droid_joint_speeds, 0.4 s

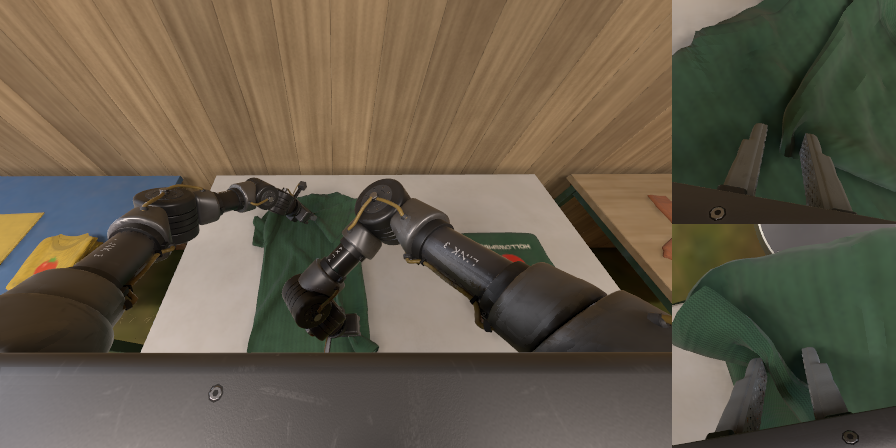R joints 69 -21 -130 103 -76 -16 39, 238 -31 32, 0 -27 -96, 0 96 -27, 32. L joints 64 17 -99 57 -30 -7 -102, 667 101 32, 38 -38 -84, -71 -70 0, 30. Torso joints 865. Base. Head 0 55. Camera 122 0 750, 57 0 -82, 0 -100 0

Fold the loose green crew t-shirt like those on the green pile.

[0.24, 0.15, 0.24, 0.54, -0.01, -0.11, 0.26, 0.67, 0.12, 0.34, 0.06, 0.59, -0.14, -0.21, 0.15, 0.66, 0.000, 0.000, 0.000, 0.000, 0.00, 0.00]
